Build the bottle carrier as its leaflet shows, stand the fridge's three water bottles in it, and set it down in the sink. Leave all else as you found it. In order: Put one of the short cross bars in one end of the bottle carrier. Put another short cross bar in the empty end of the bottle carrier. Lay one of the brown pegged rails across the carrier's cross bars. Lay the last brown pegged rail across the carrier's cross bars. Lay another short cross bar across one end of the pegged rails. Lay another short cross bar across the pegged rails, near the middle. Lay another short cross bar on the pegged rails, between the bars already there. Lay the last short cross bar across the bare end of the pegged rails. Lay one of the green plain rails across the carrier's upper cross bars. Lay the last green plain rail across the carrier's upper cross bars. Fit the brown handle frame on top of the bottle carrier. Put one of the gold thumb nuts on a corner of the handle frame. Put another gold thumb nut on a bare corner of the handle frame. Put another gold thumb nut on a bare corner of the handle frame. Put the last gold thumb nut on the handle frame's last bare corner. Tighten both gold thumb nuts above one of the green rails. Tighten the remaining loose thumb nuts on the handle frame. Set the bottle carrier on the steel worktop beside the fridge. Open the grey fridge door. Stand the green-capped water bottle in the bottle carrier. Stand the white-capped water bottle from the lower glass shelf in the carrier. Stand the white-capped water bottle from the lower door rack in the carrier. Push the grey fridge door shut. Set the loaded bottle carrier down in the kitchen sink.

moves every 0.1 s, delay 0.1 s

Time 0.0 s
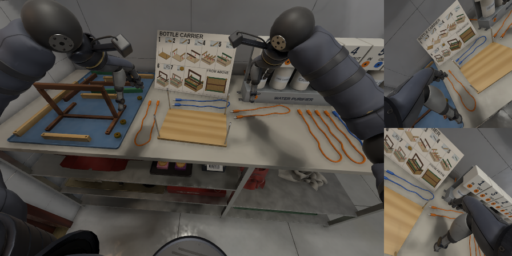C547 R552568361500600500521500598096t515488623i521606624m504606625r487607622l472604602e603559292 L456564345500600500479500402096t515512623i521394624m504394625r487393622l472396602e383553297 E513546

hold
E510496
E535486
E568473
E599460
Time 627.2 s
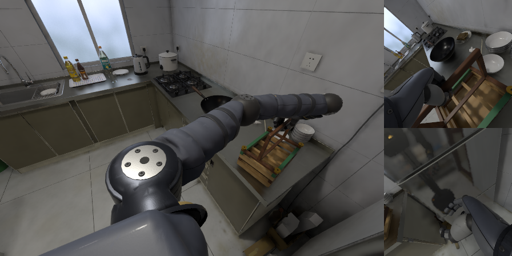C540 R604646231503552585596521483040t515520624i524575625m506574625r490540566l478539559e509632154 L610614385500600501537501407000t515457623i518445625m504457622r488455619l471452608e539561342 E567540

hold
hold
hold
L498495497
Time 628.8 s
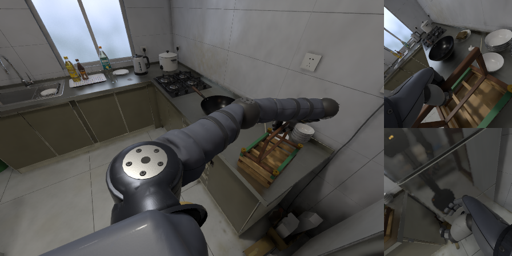C540 R604646231504552585596521483040t515520624i524575625m506574625r490540566l478539559e509632155 L610618385500600501537500407000t514456623i516445624m504457622r488455619l471451608e540563342 E567540

L500494499i502518492
Li499513495m501506496
Li500514494
Li502517493
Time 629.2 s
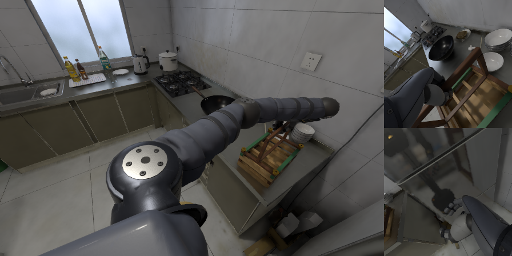C540 R604646231503552585596521483040t515520624i524575625m506574625r490540566l478539559e509632154 L610618385500600500537500407000t515456623i518446624m504457621r488455619l470451608e540563342 E567540

Li500516493m501507495
L499495498i498513495
L499496497t494473486i497510496m501506497l501504499
L499497498i498513495m500505497
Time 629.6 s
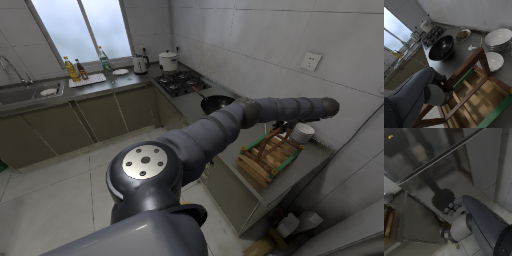C540 R604646231503552585596521483040t515520624i524575625m506574625r490540566l478539559e509632154 L610618385500600500537500407000t515457623i522446625m505457621r488454619l470450609e540563342 E567540

L498498498
Lm500504497l502505498
Li499514494m499501500
Lm498500500l502505498
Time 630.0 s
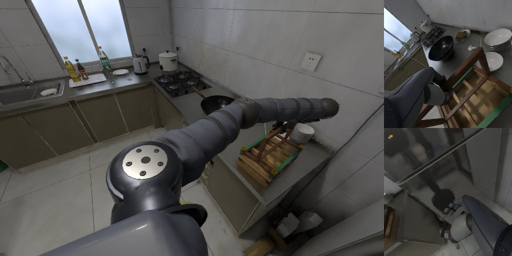C540 R604646231503552585596521483040t515520624i524575625m506574625r490540566l478539559e509632155 L610618385500600500537500407000t516456623i521446625m506456622r488454619l471451609e540563342 E567540

Lm499502499l503505498
L499494499500500500500m500505497
Lm501507496
hold
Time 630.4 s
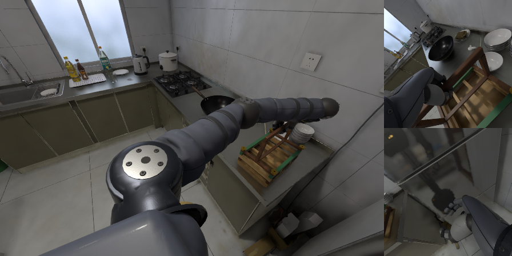C540 R604646231503552585596521483040t515520624i524575625m506574625r490540566l478539559e509632155 L610618385500600500536500407000t515456623i522446625m505457622r488454619l470451609e540563342 E567540

hold
L499494498500500500500m501507495l504505498
hold
hold
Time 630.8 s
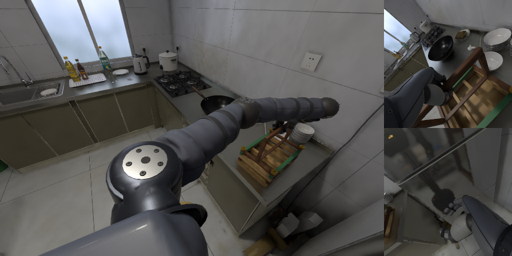C540 R604646231503552585596521483040t515520624i524575625m506574625r490540566l478539559e509632154 L610618385500600500536500407000t515456623i522446625m505457621r488454619l470451609e540563342 E567540

Lm500504497l505505498
L499498499t498477489i498512495m500503498l503503498
Lt498490495i499506498m499501499r500501500l502502499
Lt500501500i501500500m498500500r500499500l499500500
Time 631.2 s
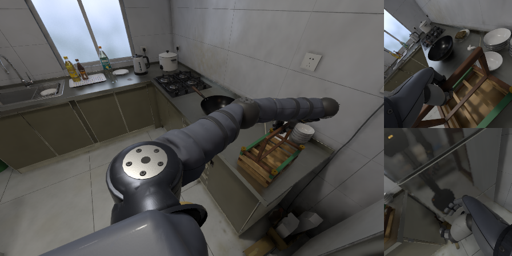C540 R604646231503552585596521483040t515520624i524575625m506574625r490540566l478539559e509632155 L610618385500600500536500407000t516456623i521446625m505457621r488455619l471451609e540563342 E567540

Lt501503500i501499500m499498501r500498500l500498500
L499498498t500504500i500497500m500496501r500496500
Lt499504499i500497499m500495500r500496500l501498500
Lt499510500i500490500m500484502r499485501l500486500
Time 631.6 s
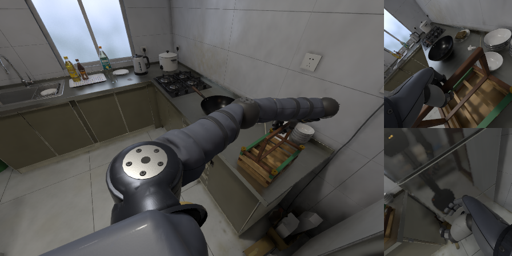C540 R604646231504552585596521483040t515520624i524575625m506574625r490540566l478539559e509632155 L610618385500600500536500407000t517461623i522443625m504454622r488451619l471449609e540563342 E567540

Lt499518501i500482500m500472503r499478501l500479500
Lt499521502i499479501m502471502r500478502l500476501
Li499488500m501482501l500485500
Lt499508500m500493500r500490501l501490499
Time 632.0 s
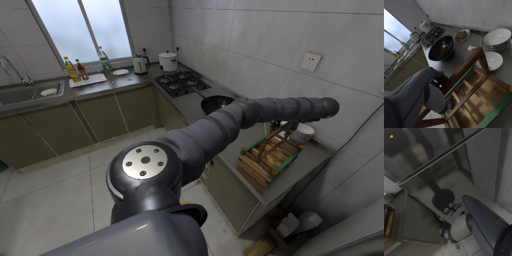C540 R604646231504552585596521483040t515520624i524575625m506574625r490540566l478539559e509632155 L610618385500600500536500407042t515480624i521422625m504424625r487428621l471425610e540563342 E567540

Ll502495499
hold
Lt500501500
hold
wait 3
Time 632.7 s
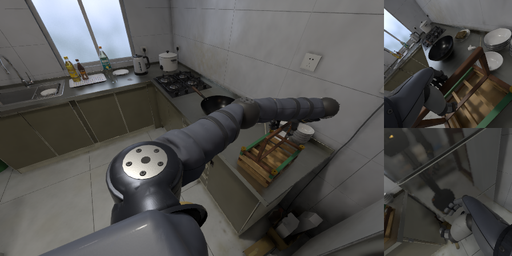C540 R604646231504552585596521483040t515520624i524575625m506574625r490540566l478539559e509632155 L610618385500600500536500407050t515486624i521421625m504421625r487420622l473418609e540563342 E567540

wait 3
L500498500
L500496500501499500500
L500491500
L500486500
L500476500
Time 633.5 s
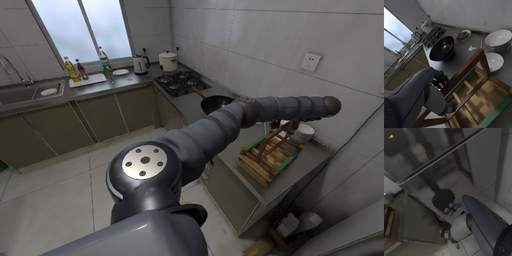C540 R604646231504552585596521483040t515520624i524575625m506574625r490540566l478539559e509632155 L610615385500600501537501407050t515486624i521421625m504421625r487420622l473418609e540563342 E567540

L499467500
L492466494500505500500
L482474486499511500500
L474481481499515500500e459492531
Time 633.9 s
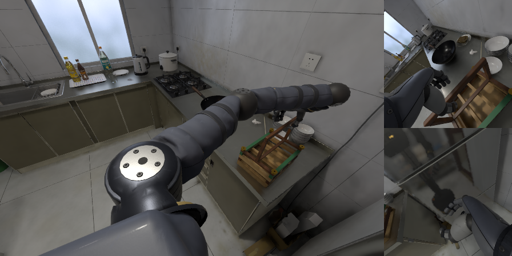C540 R604646231503552585596521483040t515520624i524575625m506574625r490540566l478539559e509632155 L608603383500600501532501405050t515486624i521421625m504421625r487420622l473418609e537557345 E567540

L468488476500520500500e452495530
L463493471500523500500e447499528
L459495467499526501500e444500524
L456494464499529501500e442499520
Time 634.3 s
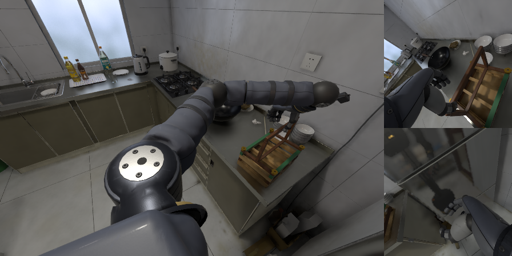C540 R604646231503552585596521483040t515520624i524575625m506574625r490540566l478539559e509632155 L594598372501600501503501400050t515486624i521421625m504421625r487420622l473418609e518556357 E567540

L455495463499529501500e443498515
L456495464499528501500
L464496471499523501500
L476498480499516500500
